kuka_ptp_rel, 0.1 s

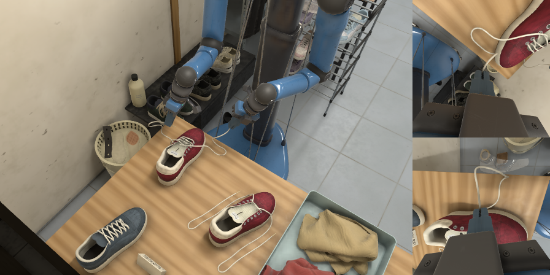R joints -15 2 113 -14 -97 91, 497 -163 934, 34 -17 -93, -93 -19 -30, 3. L joints -18 -16 126 20 -91 53, 359 46 921, 19 -42 -88, 47 -75 46, 2. Torso joints 739. Base. Camera 1162 424 2039, -50 -31 -81, -55 84 2

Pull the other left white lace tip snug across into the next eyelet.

R: PTP_REL {A1 -1.50, A2 0.43, A3 -2.21, A4 -2.40, A5 2.53, A6 5.71}
R: GRIP(0.0)
L: PTP_REL {A1 -0.07, A2 -0.01, A3 0.03, A4 -0.04, A5 0.01, A6 0.06}
L: GRIP(0.0)
